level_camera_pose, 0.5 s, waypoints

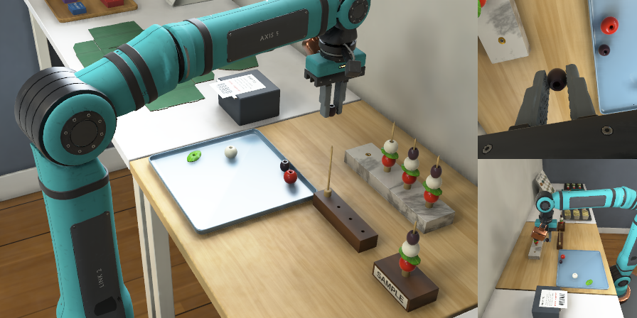R 185 680 1166, 0 100 1, -89 0 -45, 20. Camera 834, 0 57 82, 100 0 0
R546670542500600501411500455020

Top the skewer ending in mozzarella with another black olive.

R577666531500600500411500455018
